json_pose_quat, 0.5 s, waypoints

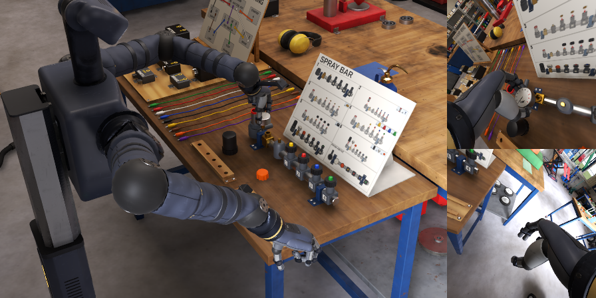R 338 -468 982, 1 0 -100, 98 -18 1, 48, tips 15 15 125, 24 78 125, 6 78 126, -10 40 66, -21 39 59. L 600 136 988, 0 0 -100, -73 -69 0, 44, tips 14 -16 124, 24 -75 125, 6 -75 125, -10 -43 56, -22 -42 51. Base. Camera -232 -1348 1985, 35 76 -55, 89 -45 -5
{"right": {"position": [0.338, -0.468, 0.982], "rotation": [0.000, 0.768, 0.641, 0.004], "gripper": 0.048, "thumb": [0.015, 0.015, 0.125], "index": [0.024, 0.078, 0.125], "middle": [0.006, 0.078, 0.126], "ring": [-0.010, 0.040, 0.066], "little": [-0.021, 0.039, 0.059]}, "left": {"position": [0.600, 0.136, 0.988], "rotation": [0.000, 0.919, -0.395, -0.002], "gripper": 0.044, "thumb": [0.014, -0.016, 0.124], "index": [0.024, -0.075, 0.125], "middle": [0.006, -0.075, 0.125], "ring": [-0.010, -0.043, 0.056], "little": [-0.022, -0.042, 0.051]}, "base": [0.000, 0.000, 0.000]}

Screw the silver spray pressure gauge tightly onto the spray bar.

{"right": {"position": [0.337, -0.467, 0.982], "thumb": [0.015, 0.016, 0.125], "index": [0.024, 0.077, 0.125]}, "left": {"position": [0.614, 0.128, 0.973], "rotation": [-0.001, 0.922, -0.387, 0.002], "gripper": 0.029, "thumb": [0.016, -0.028, 0.123], "index": [0.023, -0.069, 0.124], "middle": [0.006, -0.069, 0.123], "ring": [-0.010, -0.043, 0.055]}}
